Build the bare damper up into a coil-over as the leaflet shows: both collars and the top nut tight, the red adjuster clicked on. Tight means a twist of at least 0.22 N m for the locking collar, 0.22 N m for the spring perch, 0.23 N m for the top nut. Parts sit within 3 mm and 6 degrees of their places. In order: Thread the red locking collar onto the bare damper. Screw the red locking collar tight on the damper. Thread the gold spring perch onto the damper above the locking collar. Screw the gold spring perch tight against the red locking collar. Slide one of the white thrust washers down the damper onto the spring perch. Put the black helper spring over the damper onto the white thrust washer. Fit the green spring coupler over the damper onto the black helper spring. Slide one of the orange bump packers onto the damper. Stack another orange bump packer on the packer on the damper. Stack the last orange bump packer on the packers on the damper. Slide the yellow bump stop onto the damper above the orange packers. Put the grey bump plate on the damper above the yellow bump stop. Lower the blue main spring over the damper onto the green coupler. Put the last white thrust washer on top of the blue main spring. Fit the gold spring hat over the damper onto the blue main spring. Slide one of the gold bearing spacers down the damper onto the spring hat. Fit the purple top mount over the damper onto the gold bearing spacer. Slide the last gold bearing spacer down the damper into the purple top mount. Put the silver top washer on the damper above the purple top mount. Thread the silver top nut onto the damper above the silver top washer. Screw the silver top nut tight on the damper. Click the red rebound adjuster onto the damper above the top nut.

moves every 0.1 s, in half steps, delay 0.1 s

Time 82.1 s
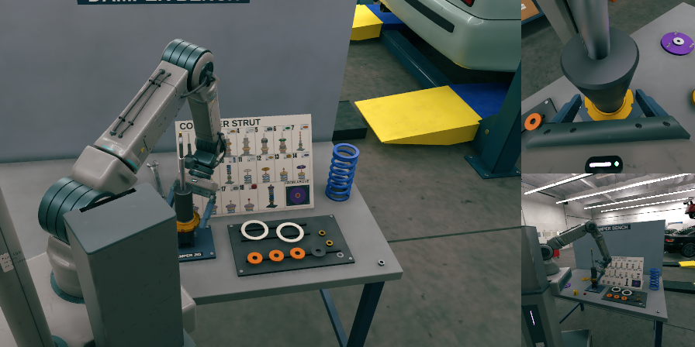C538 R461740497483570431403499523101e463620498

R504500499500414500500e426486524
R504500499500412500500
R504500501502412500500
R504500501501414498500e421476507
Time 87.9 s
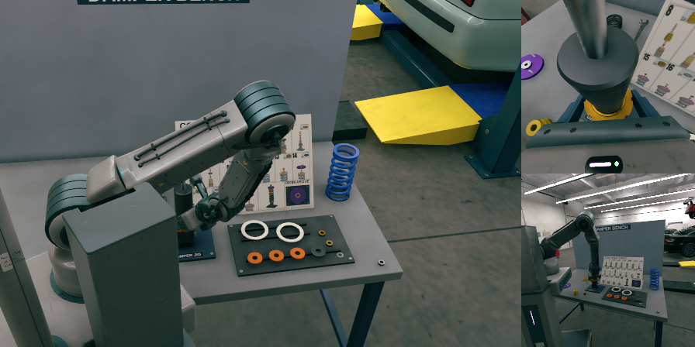C538 R459740501446570547566500575083e508617445

hold
hold
R498500499
R496500499500498500500
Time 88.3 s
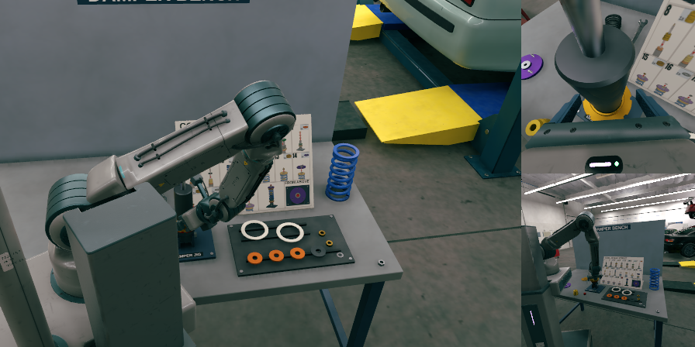C538 R460740501446570547566500575101e508617445

R498500499500488500500
R500500498500472500500
R498500499500454500500
R498500499500438498500
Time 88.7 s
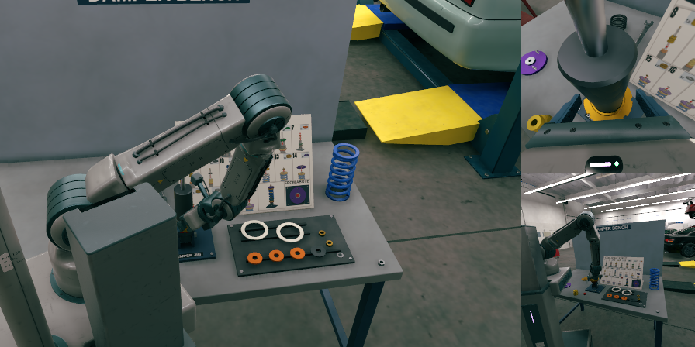C538 R460740500440570540556500583101e502614455

R497500495498424499500
R497500495498418500500
R499502494500414500500
R501502494500414500500
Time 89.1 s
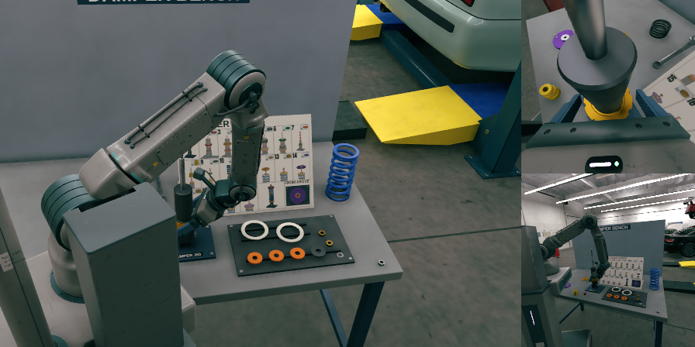C538 R459740499429570503505500600101e490615474

R501500494500414498500
R501500496500414498500
R501502496500414500500
R501502496500416500500
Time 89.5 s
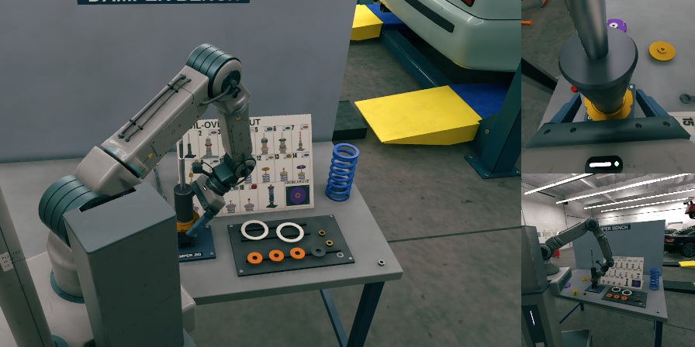C538 R460740498438571466452500588101e481618485

R501500498500416500500e439512546
R503500497500414500500
R503502497500414500500
R504500499500414500500
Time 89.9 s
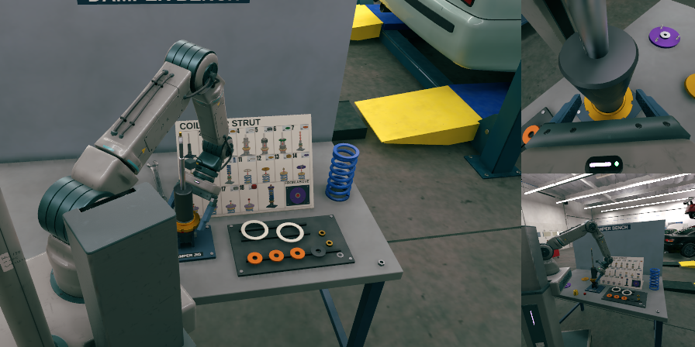C538 R461740497474570434407500537101e464620497

R502500500500414500500
R504500499500414500500
R504500499500416500500
R504500501500416498500e426478508
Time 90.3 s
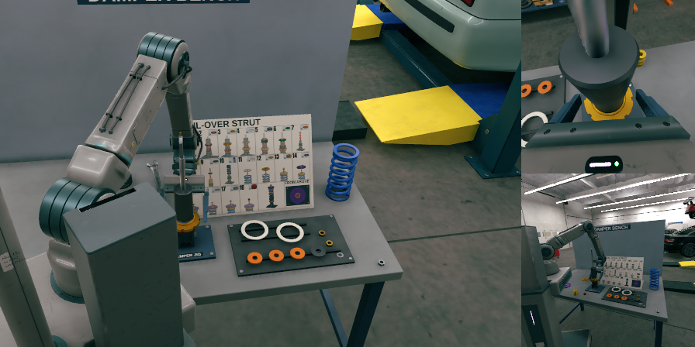C538 R462741497511570430401499484101e452619501

R504500501500416498500
R503500503500414500500
R503498503500414500500
R501500504502416500500
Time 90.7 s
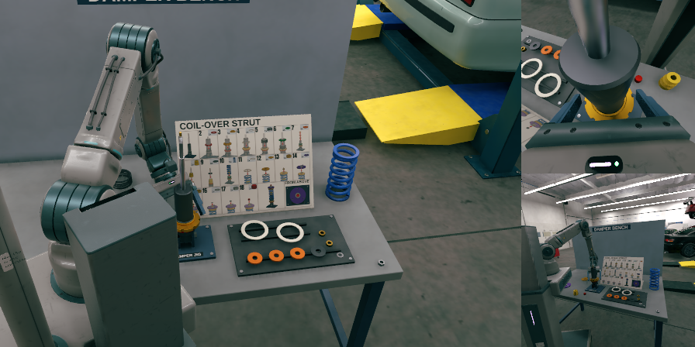C538 R463741498550570449429499430101e436614502

R501500504502420500500e418484491
R501500504500428500500
R500500502500442500500
R499500502500456500475
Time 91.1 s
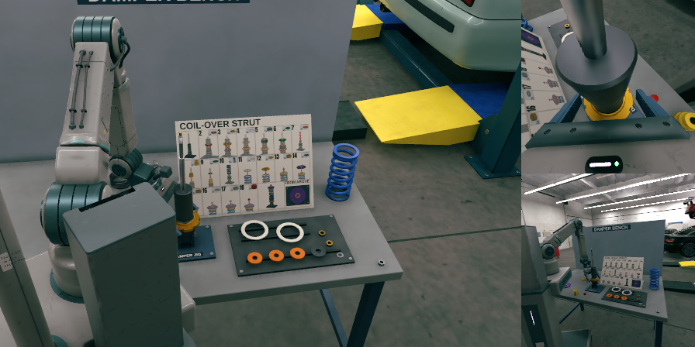C538 R464740499569570484479499402101e419611501

R499500502500474500500
R500500502500488500500
hold
hold
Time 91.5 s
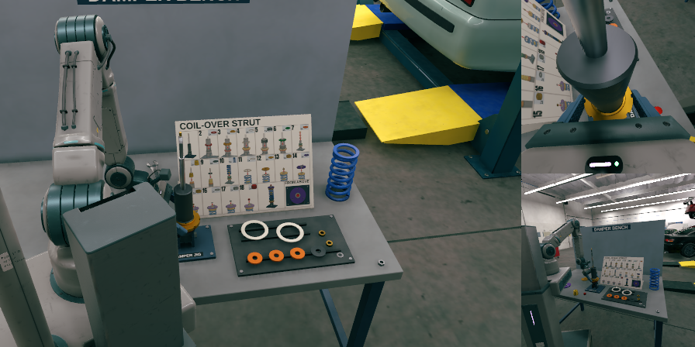C538 R464740499571571500501499400084e412611500

hold
R501500498500518500490
R501500498500536500500
R501500498500554500500
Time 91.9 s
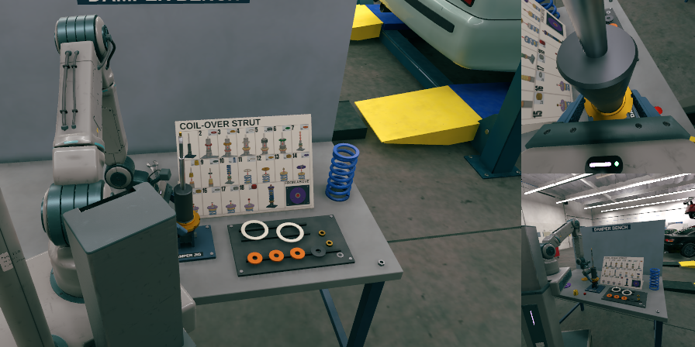C538 R464740499571571494493499400084e414611500

R501500496500566500500e568506510
R501500496500572500500
R499500496500574500500
R499500496500574500500
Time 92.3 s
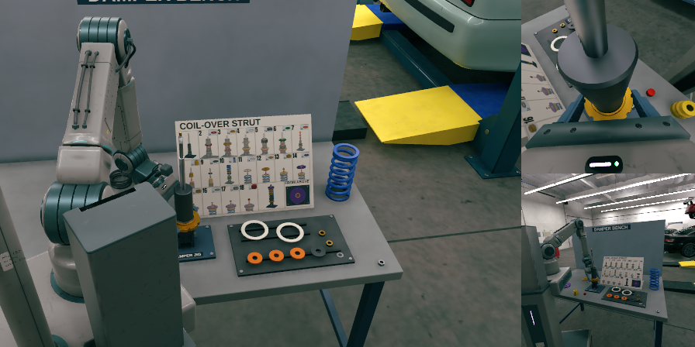C538 R463740498562571466454499411084e425612502

R497500497500574500500
R497500497500574500500e576522500
R497500497500576500500
R495500497500576500500
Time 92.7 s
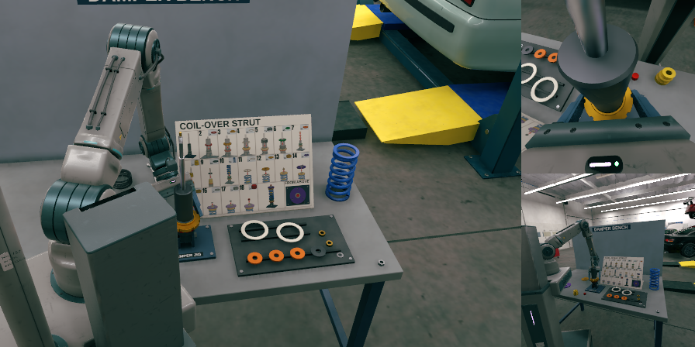C538 R463741498537570439415499448084e440616503

R496500499500576500500
R496500499500574500500
R496500499500574500500
R496500499500576500500e572508476
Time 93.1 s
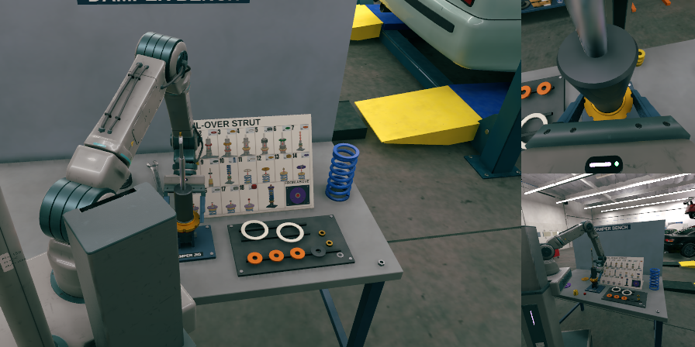C538 R462741497500570429400500500084e454619501

R494500501500576500500
R496500501500576500500
R497500503500576500500
R497500503500576500500
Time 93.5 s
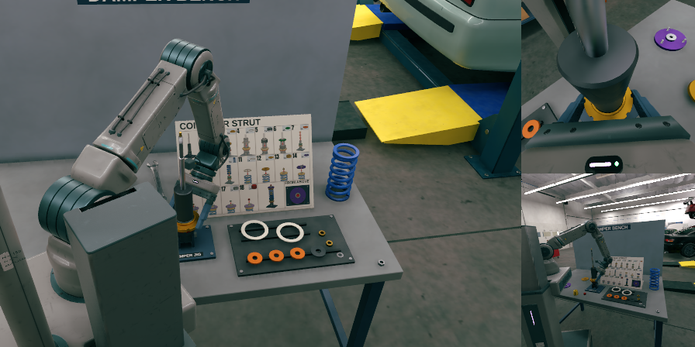C538 R461741498459570442418500557084e472620493

R497500503500574500500
R497500503500572500500
R497500505500568500500e553486448
R499500504500556500500
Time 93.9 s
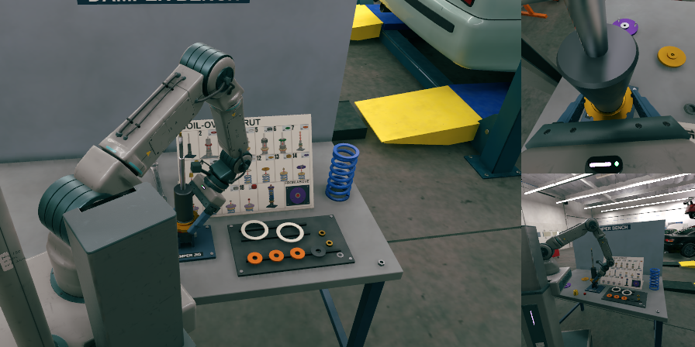C538 R460741498438570466453500588084e480618486

R499500502500542500500
R499500502500530500500
R499500502500526500500
R499500502500524500500
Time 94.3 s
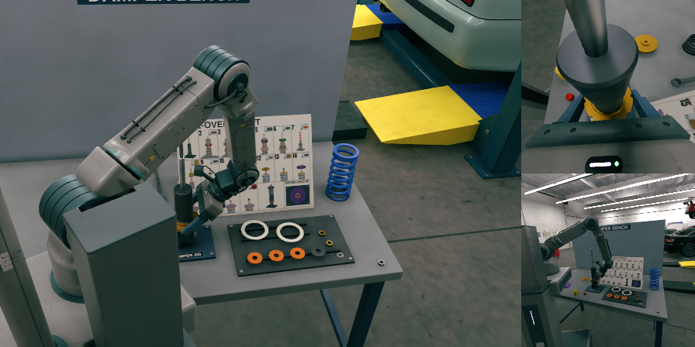C538 R460741499430571490486500599084e488615477

R499500502500522500500
R500500502500522502500
R500500502500524502500
R500500502500524500500
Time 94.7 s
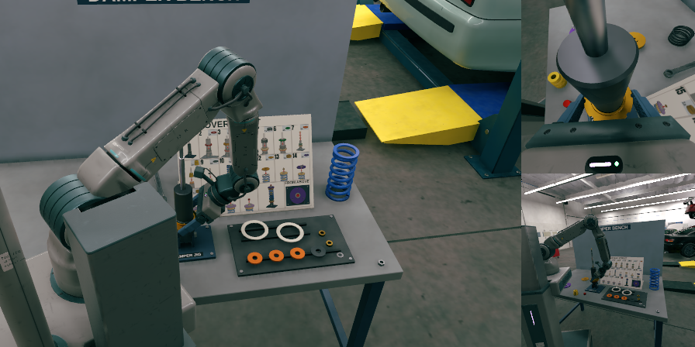C538 R460741499429570500500500600084e490615475

R500500502500524500500
R500500502500524500500
R500500502500524500500
R500500502500524500500
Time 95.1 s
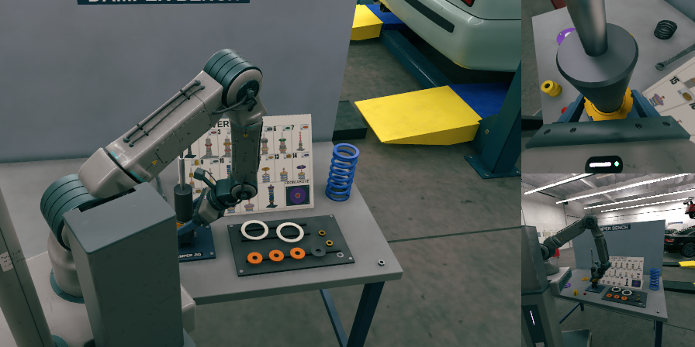C538 R460741499430570513518500598084e494614469

R500500502500524500500
R500500502500524500500
R500500502500524500500
R500500502500524500500
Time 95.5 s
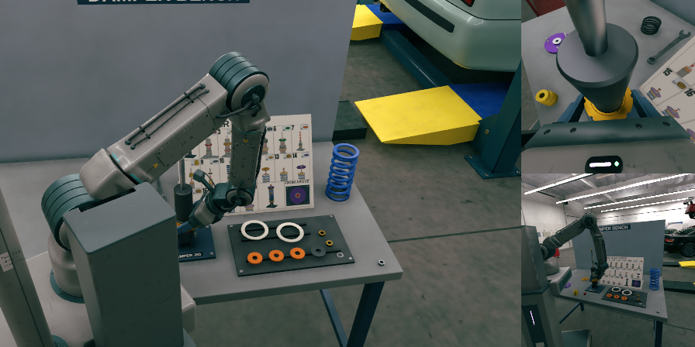C538 R460741500433570522532501595084e496613465

R500500502500524500500
R500498502500524500500
R500500500500500500500
R500500500
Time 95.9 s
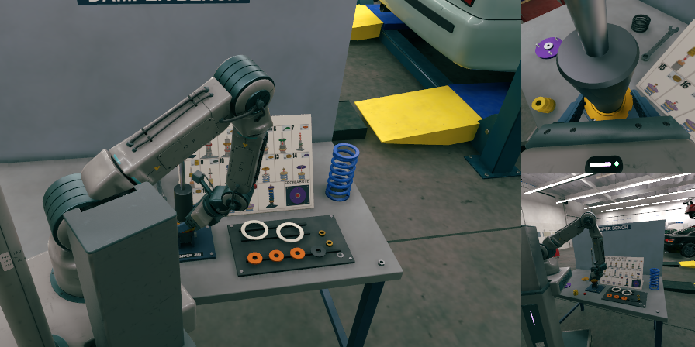C538 R459741500435571529541500591083e498613462

hold
hold
hold
R500500500500500500518
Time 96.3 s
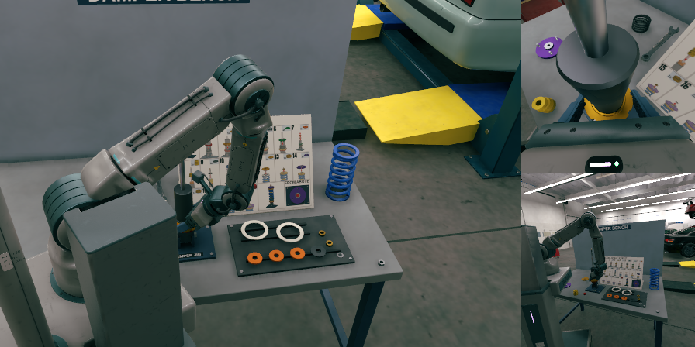C538 R459741500435571528540500592082e498613462

hold
R504496499
R517480492
R532462488
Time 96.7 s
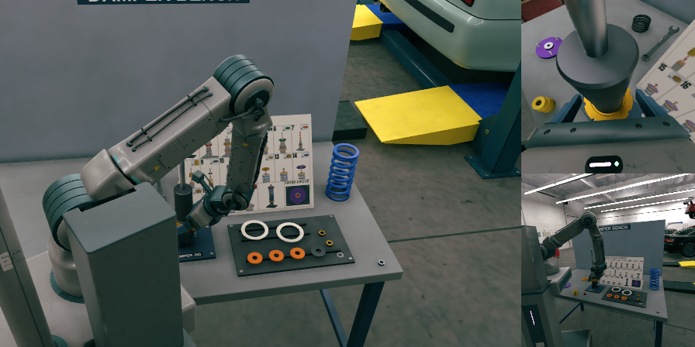C538 R460740500435571528540500592100e497611462

R555454489500498500500
R573462497498494500500
R584496517498488500497
R584530533500484502500
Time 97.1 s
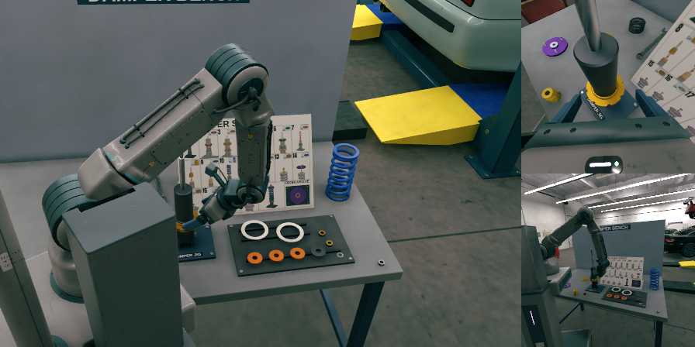C538 R473732498434571526537501593100e495608461

R588544542500484500500
R592540540500484498500
R595532537500482498500
R597528536500480500500
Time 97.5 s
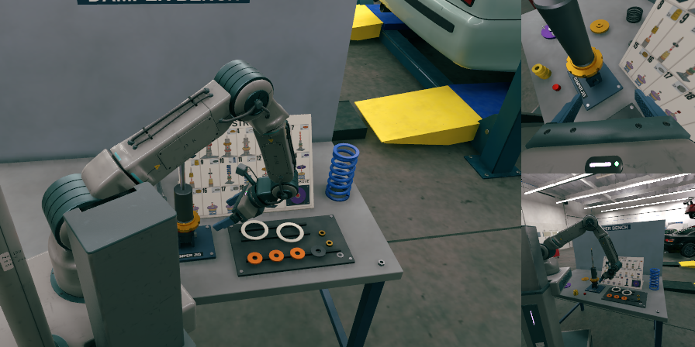C538 R492740506432571517526501597097e499623469

R599526534502476500500
R589530530502474500500
R554540520500482500500
R517546510500492500500
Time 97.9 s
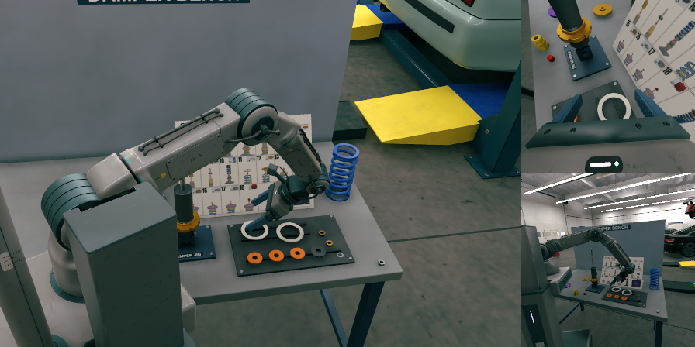C538 R511746512429571505508501600097e503643473

R499532504
hold
hold
R498500500
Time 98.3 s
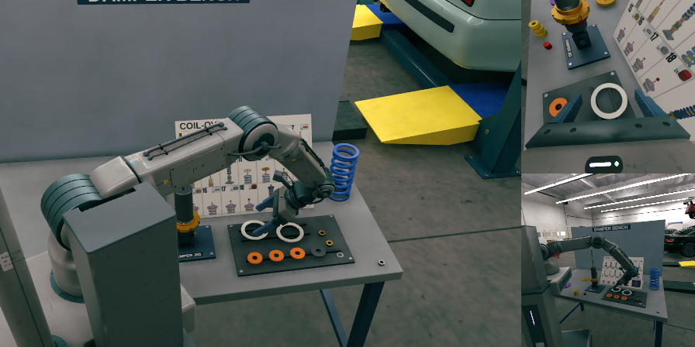C538 R512752513429570504507501600097e503647474

hold
hold
R494514499
R485530499
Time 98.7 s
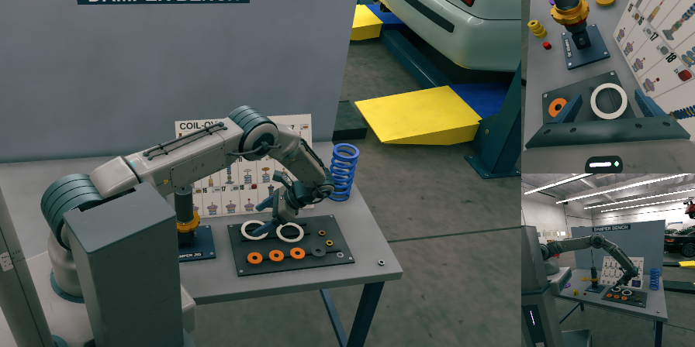C538 R511752513429571504507501600097e503647474

R485538499
R492534500
R498522500
hold
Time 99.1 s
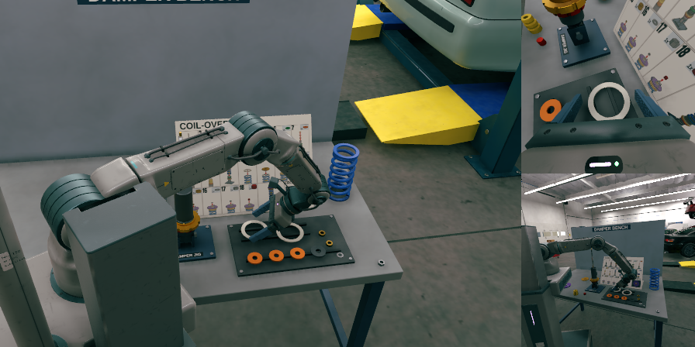C538 R509759513429570504507501600097e503651475

R500502500
R500500500500500500478
hold
hold
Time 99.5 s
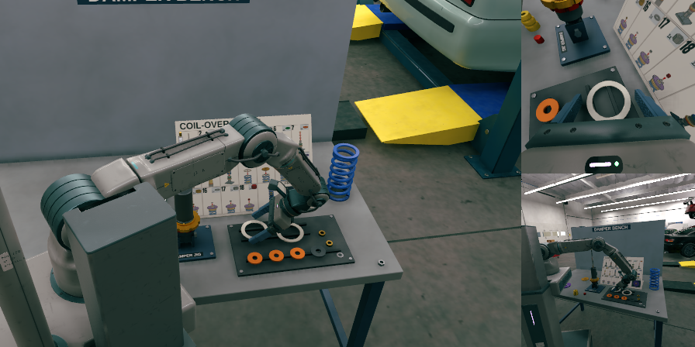C538 R509760513429570504507501600088e503653475

hold
R500494500
R500470498
R495442497500498500500
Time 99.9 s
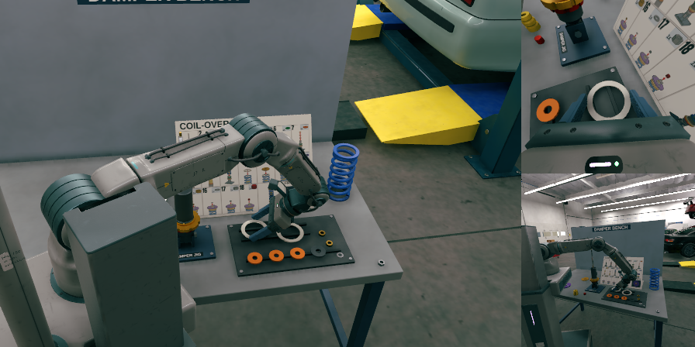C538 R509758513429570504507501600078e503650475

R486416493500496500500
R475400490500492502500e486402485
R468394485500490502500e479396482
R462394480500490500500
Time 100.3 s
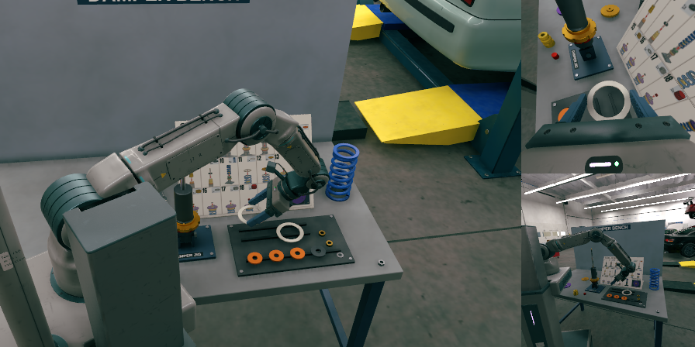C538 R506741512429570502503500600078e501637474

R459394483500490500500
R461394483498490500500
R463394482499488502500
R463394482500488502500
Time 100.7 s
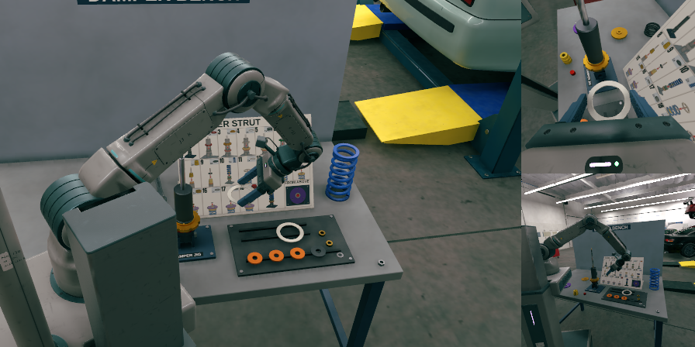C538 R498719508429571497497501600078e494615470

R464392486500488502500
R464392486498488500500
R467392490498486500500
R470392493500486500500
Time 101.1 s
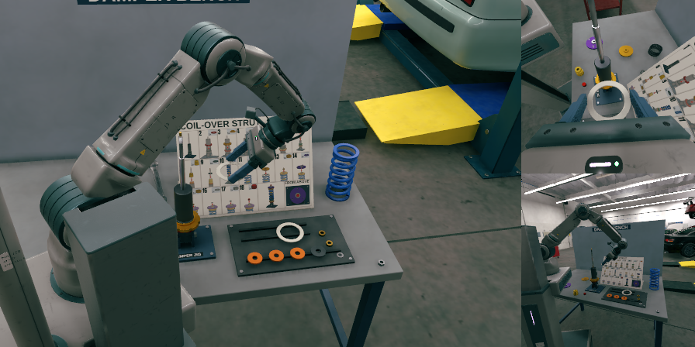C538 R490696505430571491488500599078e484599466

R473390498500484502500
R471392501499480502500e459458477
R454402497498478500500
R435414487500476500500
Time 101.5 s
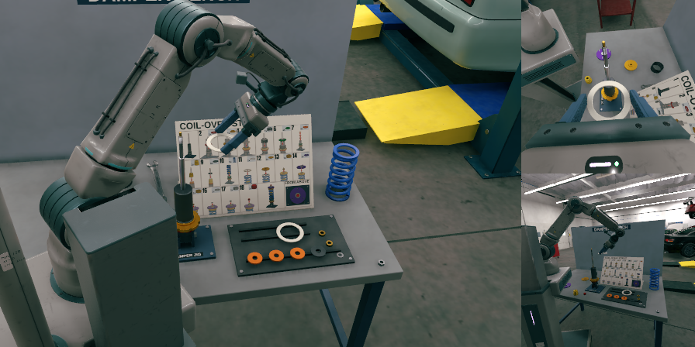C538 R483671505432570481474500596078e471585460

R416430477500476502500
R410450474500478502500
R418490476498482500500
R433530479498486500500
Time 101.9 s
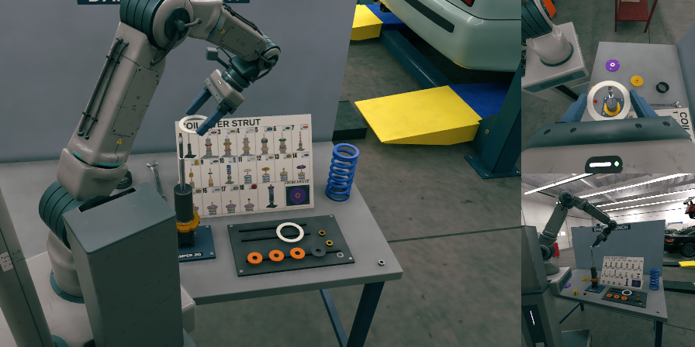C538 R465661500435571471459500591078e458576454

R462572489
R487600497500496502500
R500614500e543538541
R502614501e545544543
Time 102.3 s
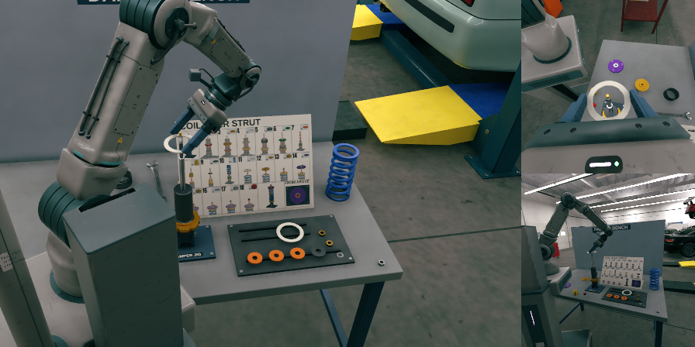C538 R460677499436570468455500589078e460579458

R502612500e543548543
R500608500e537550544
R500590500e531544536
R500568500
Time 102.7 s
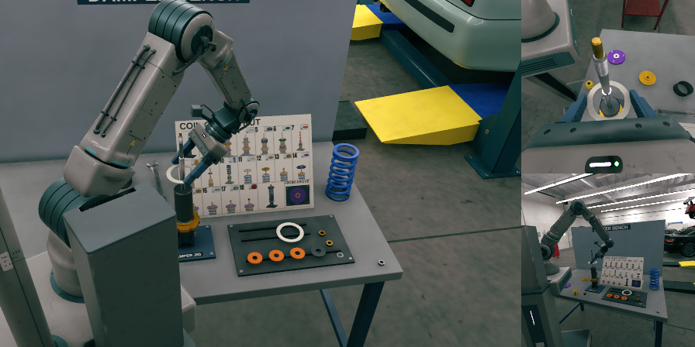C538 R460700498436569468455500589078e469589467

R500536500
R500512500
hold
hold
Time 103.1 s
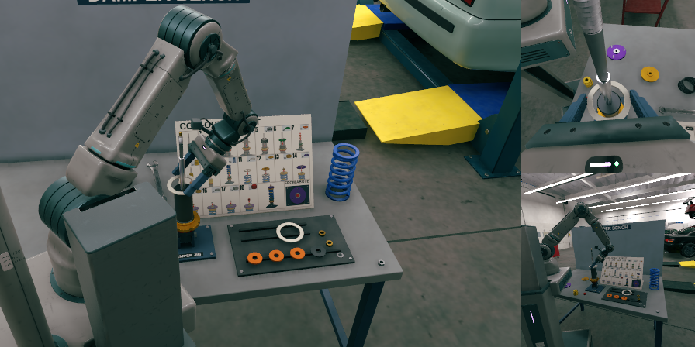C538 R460707498436570468455500589078e472594471

hold
R500522500
R498544500
R498568500
R500578502
